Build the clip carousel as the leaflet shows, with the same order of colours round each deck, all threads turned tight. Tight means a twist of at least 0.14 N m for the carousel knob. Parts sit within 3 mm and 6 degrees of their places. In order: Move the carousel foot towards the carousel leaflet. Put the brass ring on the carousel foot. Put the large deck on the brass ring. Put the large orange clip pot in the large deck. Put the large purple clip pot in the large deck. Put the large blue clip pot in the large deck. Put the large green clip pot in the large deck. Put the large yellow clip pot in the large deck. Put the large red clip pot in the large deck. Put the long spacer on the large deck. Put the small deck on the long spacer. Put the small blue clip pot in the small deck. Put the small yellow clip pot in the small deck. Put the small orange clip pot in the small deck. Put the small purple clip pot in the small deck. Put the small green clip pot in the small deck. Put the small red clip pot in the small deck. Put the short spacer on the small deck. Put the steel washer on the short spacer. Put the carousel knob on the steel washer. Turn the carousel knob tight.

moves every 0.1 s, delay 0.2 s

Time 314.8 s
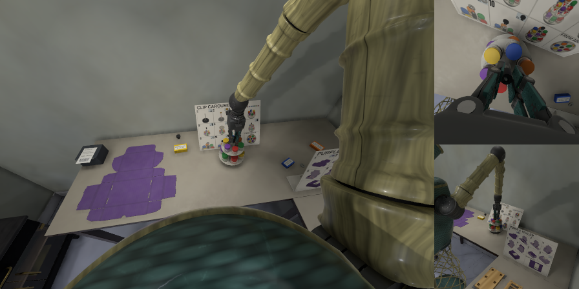C550 R522653385500600500598500520019e559491338

R500501500
hold
hold
R500500500500500500513
hold
hold
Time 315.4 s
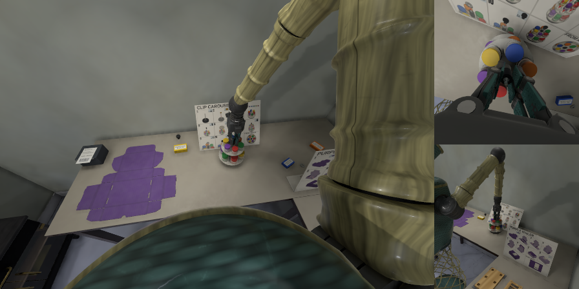C550 R522656385500600500598500520019e558493339

hold
hold
hold
R500490500
R501479500
R506471499500499500500
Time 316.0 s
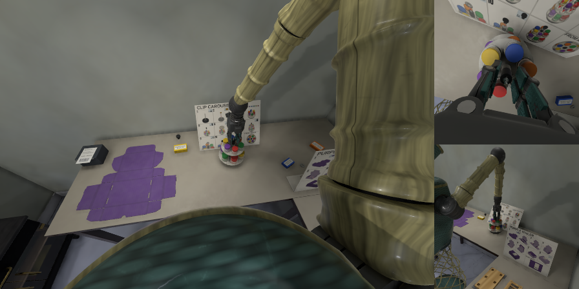C550 R522656385500600500598500520032e558493339

R515471497500498500516
R531485496500496500500
R547502495499493500500e541501493
R553512494499492500500e544507497
R554516493500493500500e541509498
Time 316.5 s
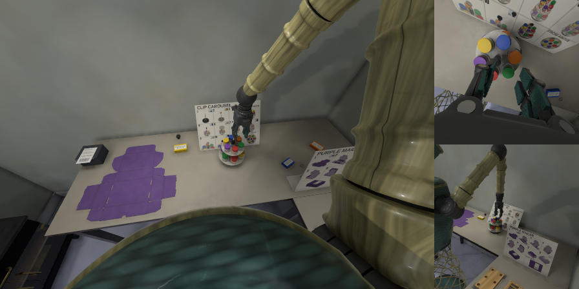C550 R536645384500600500596500527048e574486331

R552516493500493500500e537510497
R551516493500493499500e536511496
R551517494500493499500
R552518494500493499500
R552518494500493499500
